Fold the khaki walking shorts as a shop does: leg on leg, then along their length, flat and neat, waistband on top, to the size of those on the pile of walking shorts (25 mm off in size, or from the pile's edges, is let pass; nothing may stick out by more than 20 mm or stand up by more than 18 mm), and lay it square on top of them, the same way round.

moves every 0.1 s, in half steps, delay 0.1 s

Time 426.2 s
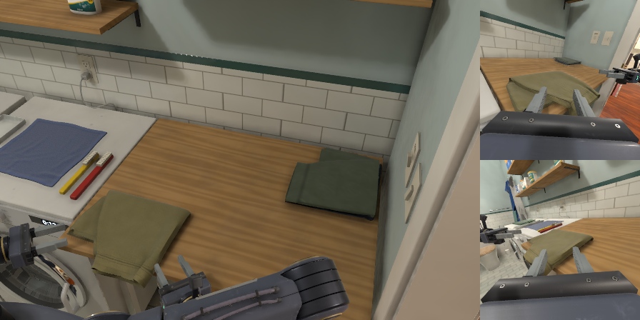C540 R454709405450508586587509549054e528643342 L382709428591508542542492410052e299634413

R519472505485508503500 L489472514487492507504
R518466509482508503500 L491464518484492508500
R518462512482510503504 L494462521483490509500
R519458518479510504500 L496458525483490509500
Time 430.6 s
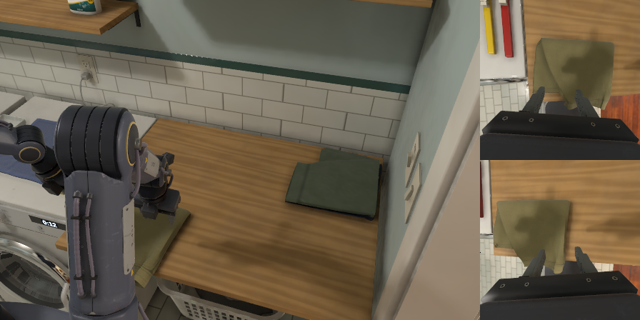C540 R447694428493595530597513481058e451580358 L393694445523595520590487459060e323595402

R487500510478506495500 L510500503485494516500
R490500510480506497500 L509500502486494514500
R491502508482506496500 L509500502489494514500
R492502507484506498500 L509502502490494513500
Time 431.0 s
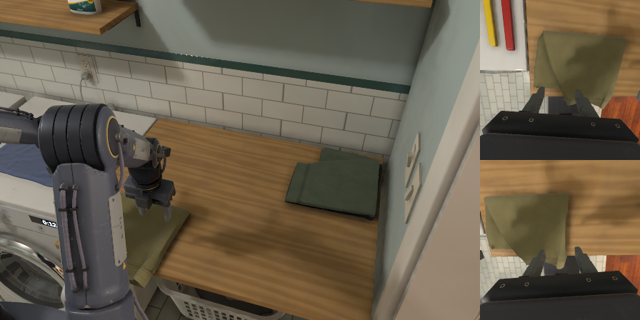C540 R444694431498599512596505474058e443584365 L395694446509599508594494466060e329598409

R491500505486504499500 L510500500490496513500
R493500505488504498500 L507500498491498508500
R496500502 L504498498496498505500
R498498499498500499500
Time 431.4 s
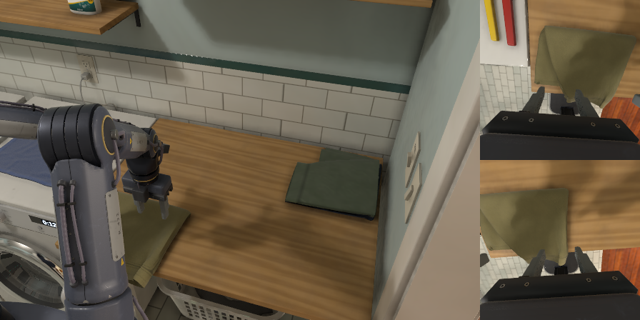C540 R442694432500600501595501470058e440587370 L397695447501600501595499469060e334601413

L501498498500500500500
hold
hold
L500498497
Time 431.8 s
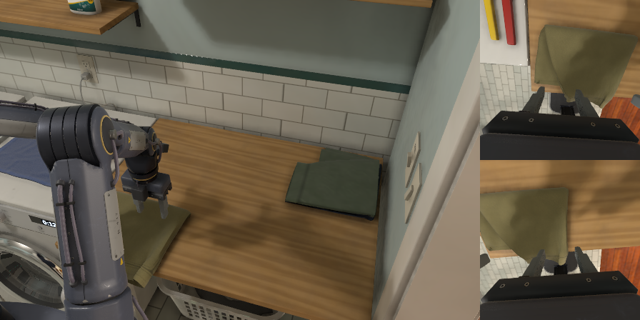C540 R442694433500600500595500470058e440587370 L397695447500600500595500469060e335601414

hold
hold
hold
R503504512 L506502512500500500497
R506510528500500500495 L512508527500500500493
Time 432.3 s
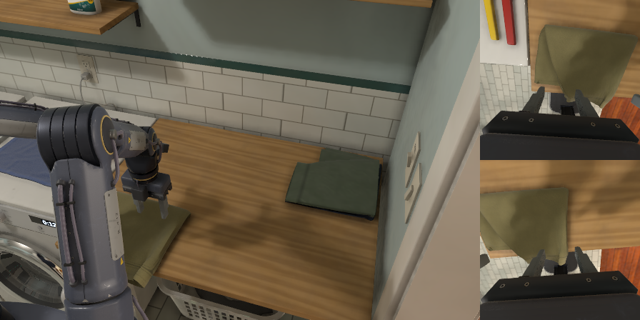C540 R442694433500600500595500470058e440587370 L397695447500600500595500469060e335601414

R507516539 L514514540
R509516543500502503490 L515516542500500500488
R507516546 L516516544500502500500e518536529
R509518550502502501495 L518518548500502500495e519540531
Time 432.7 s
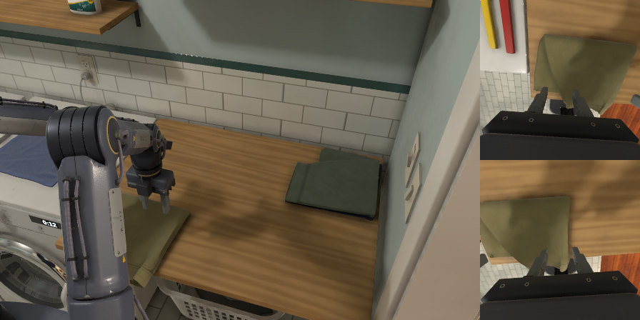C540 R443697439500600500595500470048e440592376 L399697453500600500595499469048e338605418

R507522552 L517520549e522540530
R507522552500502500493 L519520551501500498494
R509524550 L519522551
R509524550502502501494 L517524549501502498493
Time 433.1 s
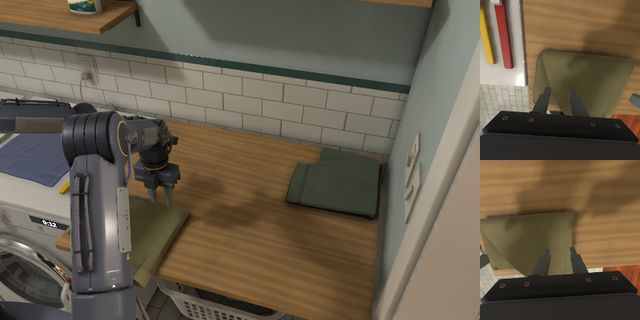C540 R445702451499600500595501468036e440600385 L403701465501600499595499468037e342613424

R508526547 L517526546
R508526545502500501493 L515526542502502501494
R507528539 L514526537
R505526532502500501494 L511526532500500500493
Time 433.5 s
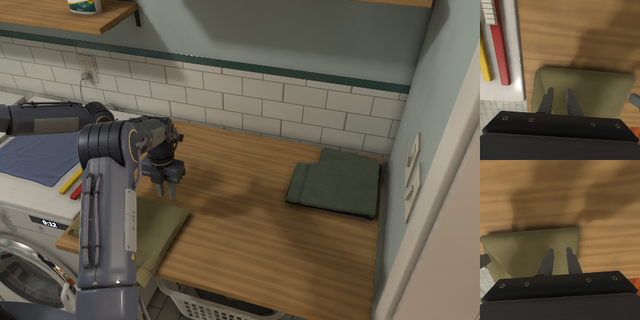C540 R446707462499600500595501467023e442611392 L406707475501600499594499467024e348621429

R504528524 L510526523
R502528517 L506526515
R502528507500502500500 L504526508
R502524501 L502526501
